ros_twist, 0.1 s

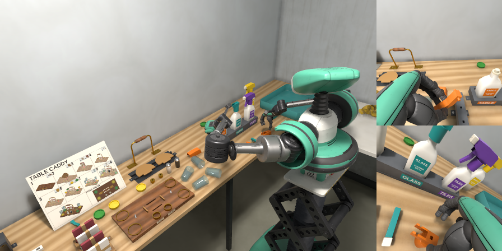R 455 -311 111, 0 0 -100, 95 -32 0, 55, tips 14 11 124, 23 82 126, 6 82 125, -10 40 66, -21 39 60. L 521 119 253, 17 -51 -84, -95 -32 0, 9, tips 15 -31 124, 24 -55 126, 6 -56 125, -10 -43 56, -22 -42 51. Base. Camera -373 1062 1100, 66 -54 -52, -67 -74 -7

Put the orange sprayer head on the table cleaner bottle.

right_twist: {linear: {x: -0.018, y: -0.033, z: -0.032}, angular: {x: 0.00, y: 0.00, z: 0.00}}
right_gripper: {position: 0.056}
right_thumb: {thumb_x: 0.000, thumb_y: 0.000, thumb_z: 0.000}
right_index: {index_x: 0.000, index_y: 0.000, index_z: 0.000}
right_middle: {middle_x: 0.000, middle_y: 0.000, middle_z: 0.000}
right_ring: {ring_x: 0.000, ring_y: 0.000, ring_z: 0.000}
right_little: {little_x: 0.000, little_y: 0.000, little_z: 0.000}
left_twist: {linear: {x: 0.000, y: 0.000, z: 0.000}, angular: {x: 0.00, y: 0.00, z: 0.00}}
left_gripper: {position: 0.000}
left_thumb: {thumb_x: 0.000, thumb_y: 0.000, thumb_z: 0.000}
left_index: {index_x: 0.000, index_y: 0.000, index_z: 0.000}
left_middle: {middle_x: 0.000, middle_y: 0.000, middle_z: 0.000}
left_ring: {ring_x: 0.000, ring_y: 0.000, ring_z: 0.000}
left_little: {little_x: 0.000, little_y: 0.000, little_z: 0.000}
cmd_vel: {linear: {x: 0.000, y: 0.000}, angular: {z: 0.00}}
